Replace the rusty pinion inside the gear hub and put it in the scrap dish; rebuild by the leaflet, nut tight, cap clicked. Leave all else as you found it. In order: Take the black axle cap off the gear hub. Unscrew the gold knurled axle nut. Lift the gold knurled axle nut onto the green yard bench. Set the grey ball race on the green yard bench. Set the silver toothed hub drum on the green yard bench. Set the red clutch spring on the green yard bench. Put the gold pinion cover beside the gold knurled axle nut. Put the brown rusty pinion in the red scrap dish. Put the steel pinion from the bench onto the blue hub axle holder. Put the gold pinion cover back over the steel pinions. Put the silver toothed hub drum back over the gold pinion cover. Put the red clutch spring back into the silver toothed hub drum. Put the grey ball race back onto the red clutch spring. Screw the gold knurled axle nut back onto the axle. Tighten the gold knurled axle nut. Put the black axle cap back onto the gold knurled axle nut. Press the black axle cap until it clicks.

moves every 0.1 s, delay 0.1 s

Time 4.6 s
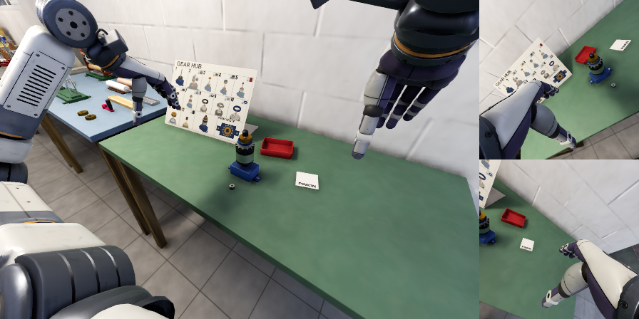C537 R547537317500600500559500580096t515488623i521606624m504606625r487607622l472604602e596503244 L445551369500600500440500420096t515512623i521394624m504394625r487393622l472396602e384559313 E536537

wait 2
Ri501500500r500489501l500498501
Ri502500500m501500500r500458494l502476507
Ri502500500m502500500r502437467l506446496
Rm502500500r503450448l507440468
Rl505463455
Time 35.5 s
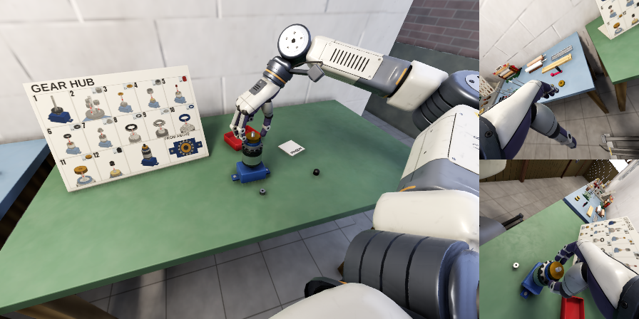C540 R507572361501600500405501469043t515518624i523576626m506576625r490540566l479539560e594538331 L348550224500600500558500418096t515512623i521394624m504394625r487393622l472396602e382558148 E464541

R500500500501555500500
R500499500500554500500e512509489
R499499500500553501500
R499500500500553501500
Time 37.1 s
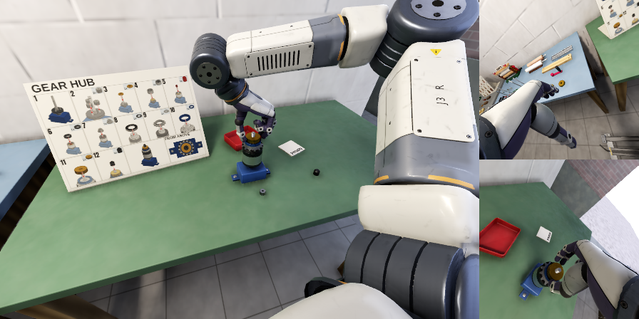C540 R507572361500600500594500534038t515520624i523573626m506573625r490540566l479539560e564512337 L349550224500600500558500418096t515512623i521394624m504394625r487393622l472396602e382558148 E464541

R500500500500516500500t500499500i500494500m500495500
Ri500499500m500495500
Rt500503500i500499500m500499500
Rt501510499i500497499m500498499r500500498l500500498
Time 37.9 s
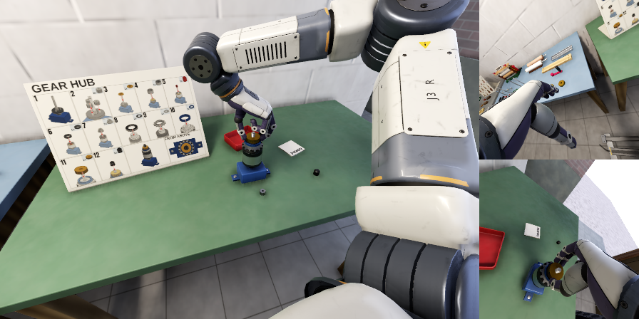C540 R507572361500600500599500514032t515523624i523570626m506570625r491540563l479539557e559509337 L348550224500600500558500418096t515512623i521394624m504394625r487393622l472396602e382558148 E464541

R500500500500463500500t500510498l500500498e521502495
R500500500499452500500r500500497l500500498
R500500500500446500500
R500500500500443500500r499501497l500501498e548520490
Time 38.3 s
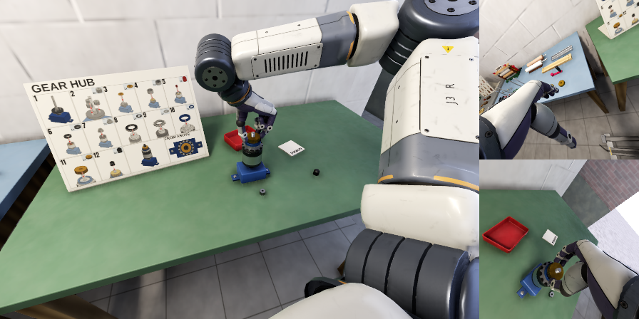C540 R507572361500600500577500564032t516522624i524569625m506569625r491540559l479540554e566511335 L348550224500600500558500418096t515512623i521394624m504394625r487393622l472396602e382558148 E464541

R500500499500442500500
R500500499500443500500e553545490
R500500499500443500500t500512498i499493499r500501499l500501499e551559491
R501500500500443500500t500513497i499492498m500493498
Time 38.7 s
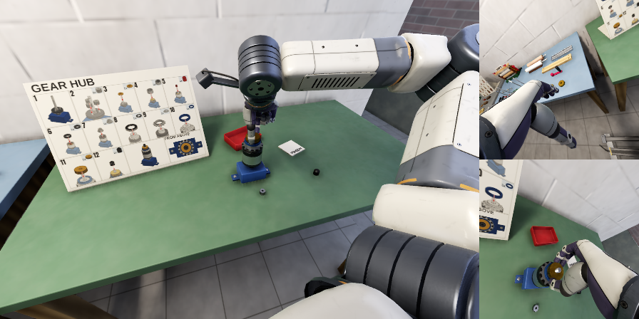C540 R507572361500600500507500600032t515523624i524569625m506570625r490541557l478541552e586523331 L348550224500600500558500418096t515512623i521394624m504394625r487393622l472396602e382558148 E464541

R501500500500443500500t500514497i499491498r500501499l500501499
R500500500500444500500r500501499
R501500500499445500500
R501500500499446501500r500501499
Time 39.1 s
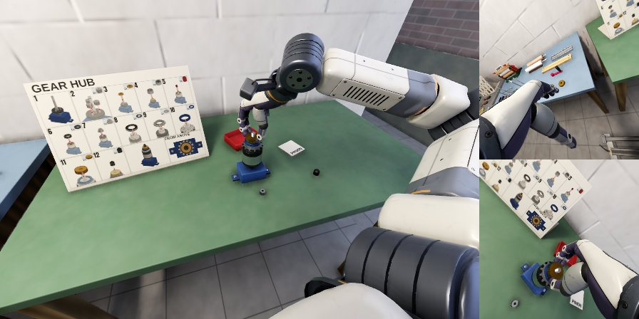C540 R507572361501600501434500575031t516523624i524569625m506570625r490542556l478542551e601542326 L348550224500600500558500418096t515512623i521394624m504394625r487393622l472396602e382558148 E464541

R501500500499448501500
R501500500499447500500
R501500500499446500500e485483512
R501500500499444500500
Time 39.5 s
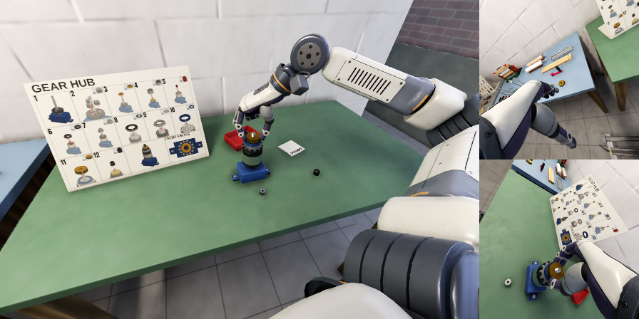C540 R507572361501600501401501510031t516523624i524569625m506570625r490543556l478542551e602546325 L348550224500600500558500418096t515512623i521394624m504394625r487393622l472396602e382558148 E464541

R501500500499444500500
R500500500498442500500
R500500500498442499500e457479526
R500500500499442499500
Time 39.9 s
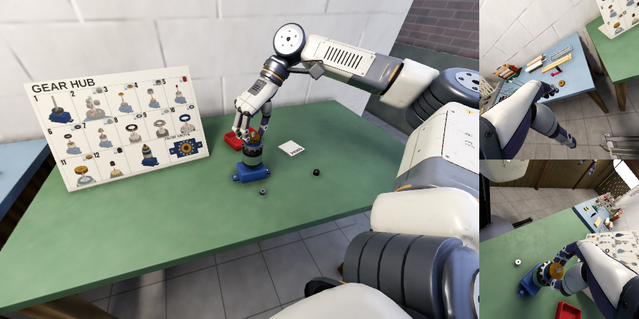C540 R507572361500600501423500437031t515523624i524569625m506570625r490543556l478542551e591538333 L348550224500600500558500418096t515512623i521394624m504394625r487393622l472396602e382558148 E464541

R500500500499442499500e453484522
R500500500499442499500e455483517
R500500500499443499500t500511498i499492499
R500500500500446500500t500510498i499493499m500494498e462474505
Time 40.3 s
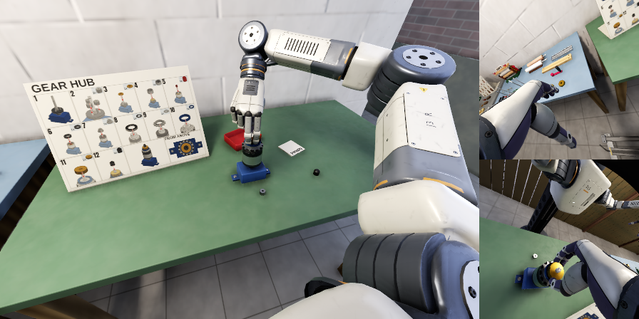C540 R507572360500600500493500400031t515523624i524569625m506570625r490543556l478542551e573531341 L349550224500600500558500418096t515512623i521394624m504394625r487393622l472396602e382558148 E464541

R500500500500449500500t500508499i499495499m500495499e464458495
R500499500500454500500t500504499i500498499m500498499e469453488
R500500500500460499500t500500499i500501500m500501500e475465489
R500500501500474500500t500498500i500503500m500503500
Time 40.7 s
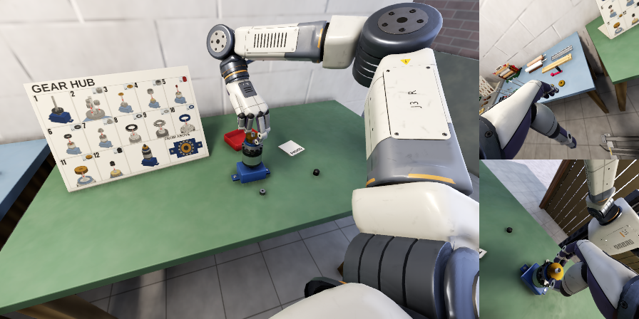C540 R507572361500600500558500418033t515522624i524570625m506570625r490543556l478542551e559517341 L349550224500600500558500418096t515512623i521394624m504394625r487393622l472396602e383558148 E464541

R501500501500488500500t499496500i500505500m500505500e495493497
R501500500t499496500i500506500m500505500r500500503l501498502
Rt500498500i500504500r500499503l501498503
Rr500498507l500498505
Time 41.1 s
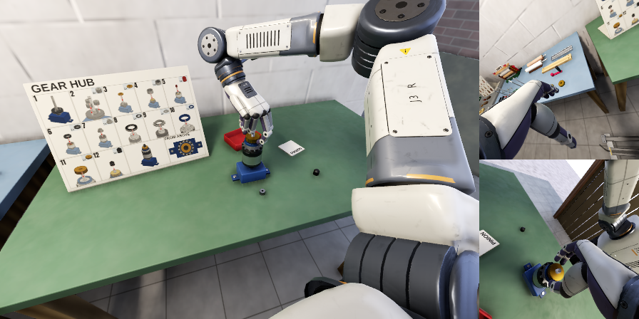C540 R507572361500600500571500429042t515518624i524575626m506575625r490542557l478540552e556512339 L348550224500600500558500418096t515512623i521394624m504394625r487393622l472396602e382558148 E464541

R499500500500506500500r500499504l500499504
R499500500500519500500e507509503
R500501500500534500500r500500502l501500502e517520507
R501501501500546501500e526525506
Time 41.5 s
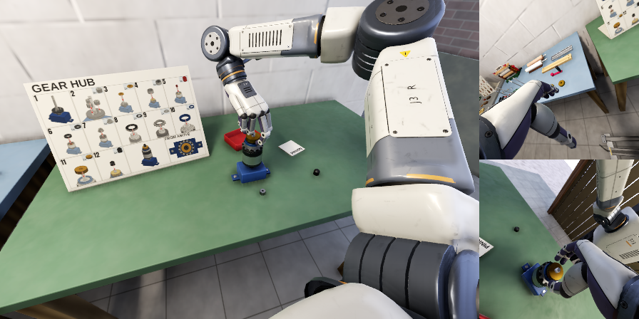C540 R507571360500600500558500418043t515518624i524576626m506576625r490541562l478539557e557513340 L349550224500600500558500418096t515512623i521394624m504394625r487393622l472396602e383558148 E464541

R501501501500554501500r500500502l500500502e535527502
R501500500500557500500r500500502l500500502e540530499
R501499499500557500500
R501500500500557500500e546527488
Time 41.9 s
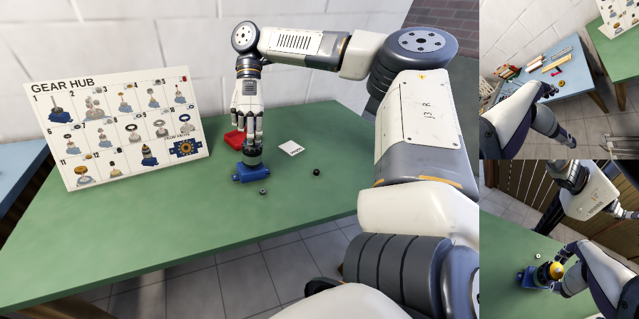C540 R507572361501600500486501401043t515518624i524576626m506576625r490541565l479539559e569524341 L348550224500600500558500418096t515512623i521394624m504394625r487393622l472396602e382558148 E464541

R500499500500557501500r500499501
R500500500500557501500
R500499499500557501500
R500500499500557500500
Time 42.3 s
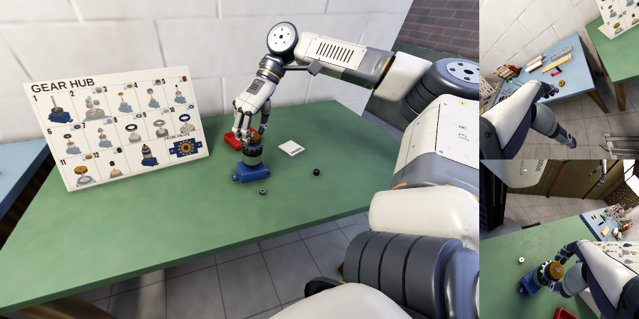C540 R507572361501600500419500441043t515518624i524576626m506576625r490540566l479539560e588534334 L348550224500600500558500418096t515512623i521394624m504394625r487393622l472396602e382558148 E464541

R500500499501557500500
R499500500501555500500
R499499500500554501500
R499499500500554501500
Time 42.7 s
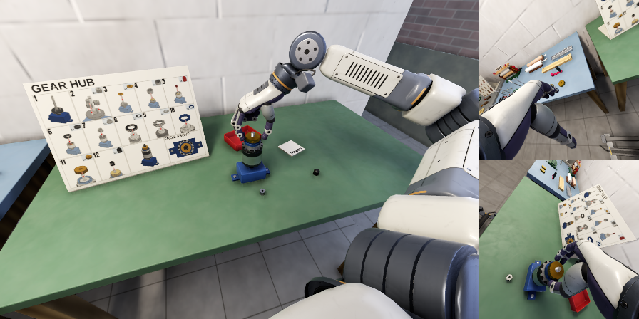C540 R507572361501600500401501516043t515518624i524576626m506576625r490540566l479539560e601544326 L348550224500600500558500418096t515512623i521394624m504394625r487393622l472396602e382558148 E464541

R500500500500553500500
R500500500500553500500
R499500500500555500500e487476510
R499500500500556500500
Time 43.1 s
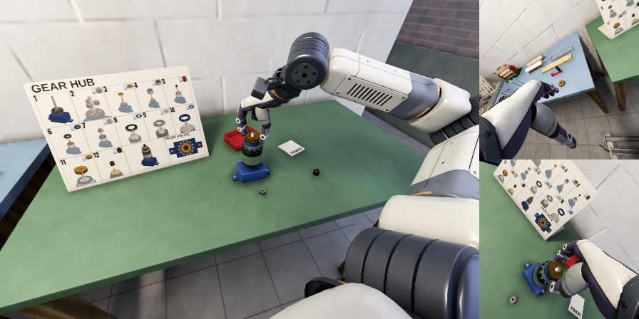C540 R507572360500600500439500579043t515518624i524576626m506576625r490540566l479539560e602545325 L348550224500600500558500418096t515512623i521394624m504394625r487393622l472396602e382558148 E464541

R499499501501556500500
R499500501500557499500e456454520
R500501501500558499500e450453518
R500500500500558499500e448455513
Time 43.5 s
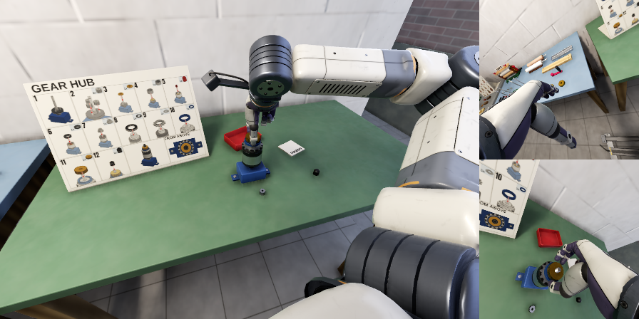C540 R507572361499600500513500599043t515518624i524576626m506576625r490540566l479539560e590530331 L348550224500600500558500418096t515512623i521394624m504394625r487393622l472396602e382558148 E464541

R500500500500558499500
R500500500499558499500e451475510
R500501500499557499500t500505500i500494500m500495500e456480507
R500500500499550499500e464480501
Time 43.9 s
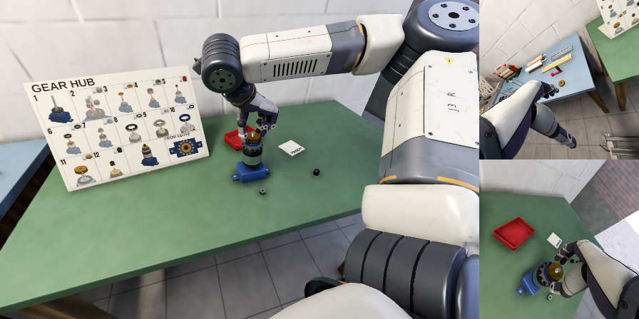C540 R507571361500600500581500559043t515518624i524576626m506576625r490540566l479539560e570515336 L348550224500600500558500418096t515512623i521394624m504394625r487393622l472396602e382558148 E464541

R500499500500541500500i500494500m500495500e473482497
R500499500500526500500t500499500i500494500m500495500
R500500500500511500500i500499500m500495500
Rt500503499i499497499m500498499
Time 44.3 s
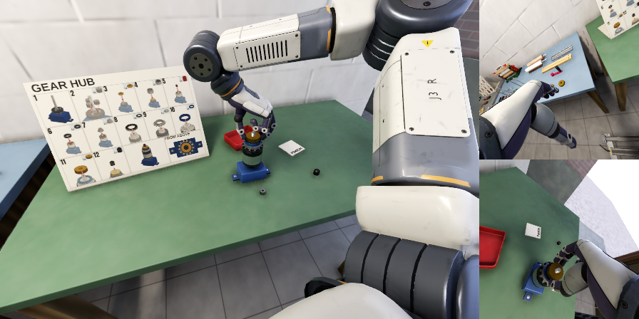C540 R507571361500600500599500514034t515520624i525569626m506570626r490540566l479539560e559509336 L348550224500600500558500418096t515512623i521394624m504394625r487393622l472396602e382558148 E464541

Rt501509498i499495498m500497498r500501498l500500498
Rt501511498m500496498r500500497l501500497
Ri499495499r500500497
R500500500500498500500i499494499r500500497l501501497
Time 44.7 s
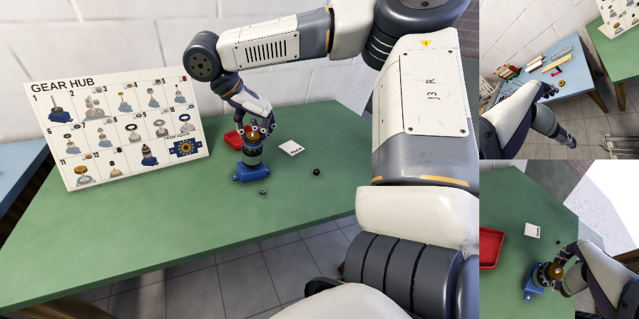C540 R507571361500600500599500514032t515522624i524569625m506570625r490540564l479539557e558509336 L348550224500600500558500418096t515512623i521394624m504394625r487393622l472396602e382558148 E464541

R500500500500487500500r500500497
R500500500500472500500r500500497l500500498
R500499500500458500500r500500497l500500498e525502494
R500499500500449500500
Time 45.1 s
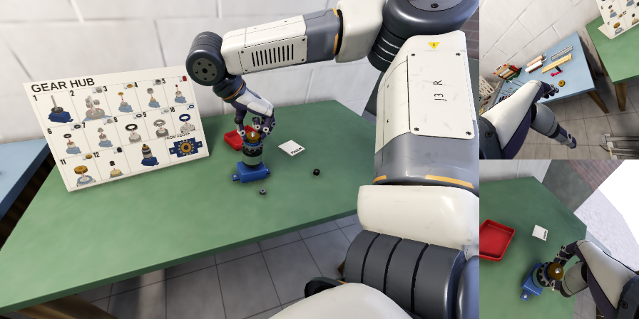C540 R507571361500600500592500539032t515522624i524569625m506570625r491540560l479540555e561509336 L348550224500600500558500418096t515512623i521394624m504394625r487393622l472396602e382558148 E464541

R500500500500445500500t500509499r500501497l500501498
R500500500500443500500e550524490
R500500499500443500500e553538491
R500500499500443500500r499501499l500501499e552553492
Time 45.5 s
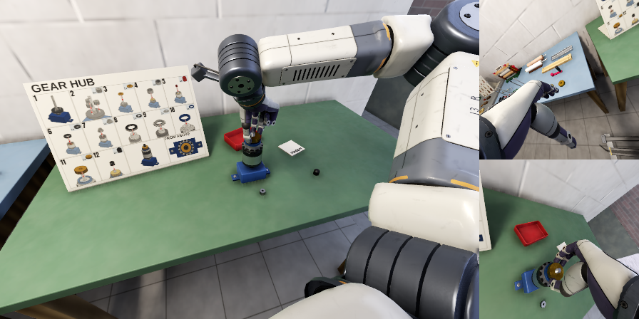C540 R507571361500600500538500593032t515522624i524569625m506570625r491541557l479541552e577515333 L348550224500600500558500418096t515512623i521394624m504394625r487393622l472396602e382558148 E464541

R501500500500443500500t499510498m500495498
R501500500500443500500t500511497i499492498m500494498r499501499l500501499
R501500499500444500500t500513497m500493498r500501499
R501500500499445500500r500502499
